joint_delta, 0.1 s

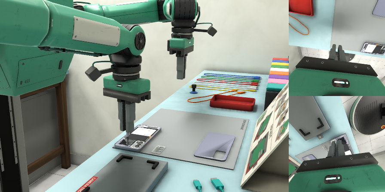R joints 99 38 -104 119 -88 79 5, 483 -128 62, 0 0 -100, -96 27 -1, 8. L joints 100 47 -95 114 97 -90 66, 520 198 132, -1 0 -100, -1 -100 0, 8. Torso joints 535. Base. Camera 808 -786 337, -38 89 -26, 92 39 0

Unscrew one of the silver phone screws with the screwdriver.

R494500499498494497190492 L501499501498502498499501 T498 B500500500
